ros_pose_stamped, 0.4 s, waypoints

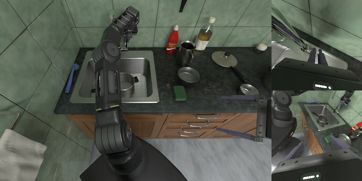R 398 -37 1075, -8 75 -66, 81 43 39, 110. L 577 700 967, 18 45 -87, 88 -47 -6, 11. Camera 23 51 1506, 42 41 -81, 70 -71 0
right_pose: {position: {x: 0.3984, y: -0.0372, z: 1.0746}, orientation: {x: -0.404, y: -0.817, z: -0.348, w: 0.221}}
right_gripper: {position: 0.1100}
left_pose: {position: {x: 0.5765, y: 0.6997, z: 0.9665}, orientation: {x: -0.835, y: -0.489, z: -0.200, w: 0.154}}
left_gripper: {position: 0.0114}

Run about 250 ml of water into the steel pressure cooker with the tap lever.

right_pose: {position: {x: 0.3989, y: -0.0359, z: 1.0744}, orientation: {x: -0.404, y: -0.817, z: -0.348, w: 0.221}}
left_pose: {position: {x: 0.5784, y: 0.7042, z: 0.9666}, orientation: {x: -0.831, y: -0.487, z: -0.215, w: 0.162}}
left_gripper: {position: 0.0344}
